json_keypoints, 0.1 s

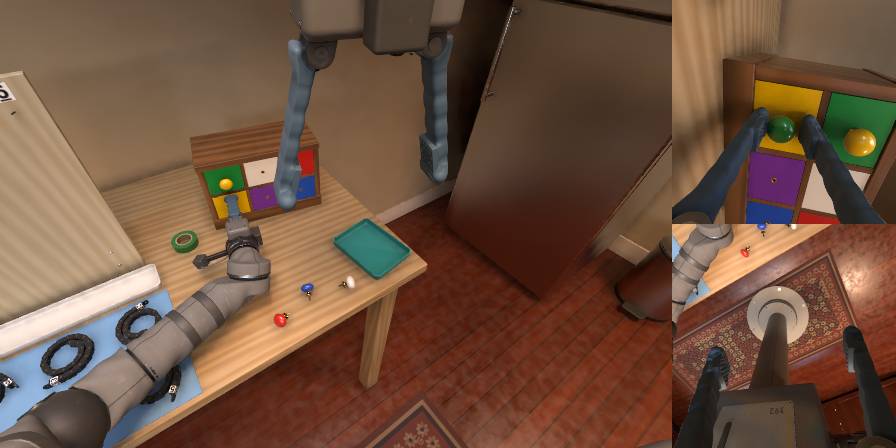R 327 -94 1255, 0 0 -100, 5 -100 0, 124. L 766 98 873, 98 14 -12, 12 -1 99, 34. Camera 100 -18 1430, 70 -16 -70, -22 -98 0
{"right": {"points": [326.8, -94.0, 1374.8, 323.4, -22.0, 1254.8, 330.2, -165.8, 1254.8]}, "left": {"points": [647.9, 81.4, 887.5, 769.1, 98.1, 900.1, 762.5, 98.7, 846.3]}}

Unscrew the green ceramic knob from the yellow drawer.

{"right": {"points": [327.1, -93.9, 1374.8, 323.6, -21.9, 1254.8, 330.5, -165.7, 1254.7]}, "left": {"points": [646.9, 82.2, 886.0, 768.4, 97.5, 898.1, 761.3, 100.2, 844.5]}}
